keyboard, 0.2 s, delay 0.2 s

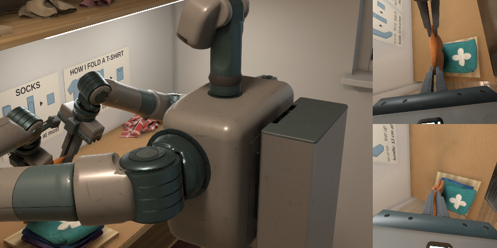R -349 663 1380, -41 89 19, 75 45 -49, 8. L -418 665 1268, -17 81 56, 80 44 -40, 7. Base. Camera 892, 0 37 93, 100 1 0

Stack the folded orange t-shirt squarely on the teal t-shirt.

R> d14 f12 s10 j1 x3 L> d14 f12 s8 x2
